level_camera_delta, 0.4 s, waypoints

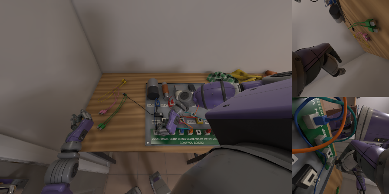R 61 511 200, -77 64 2, -2 1 -100, 5, tips 16 33 124, 16 60 125, 7 45 66, -10 42 59. L -322 409 237, -65 -4 76, -76 5 -65, 12, tips 15 -27 124, 15 -66 125, 6 -43 74, -10 -40 66. Base. Head -28 50. Camera 1409, 0 76 64, 100 0 0

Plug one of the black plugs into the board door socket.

R500503500500500500495t501507498i501492498m500500499r500500499 L500500500t500500500i500500501m500500500r500500500 B500500500
